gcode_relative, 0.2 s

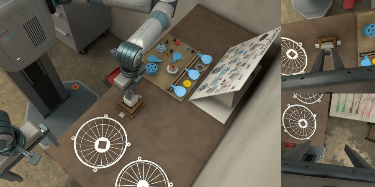R 507 -269 237, 0 0 -100, 0 -100 0, 128. L 531 143 118, 0 0 -100, 0 100 0, 27. Base. Camera 841 -210 952, -29 40 -87, 78 63 3

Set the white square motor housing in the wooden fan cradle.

T2 G91 G1 X0.4 Y0.6 Z-7.4 A0.0 B0.0 C0.0 S0.8
